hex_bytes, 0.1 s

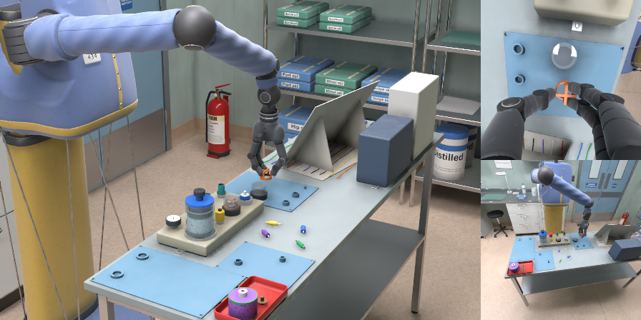R 91 1010 2370, 0 100 0, -89 0 46, 18, tips 0 -20 176, 15 21 178, -15 20 178. Base. Camera 1052, 0 38 92, 100 0 0

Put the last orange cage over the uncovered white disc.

8AA7EE7AD800800800FA2800800800800800800800800800800800800
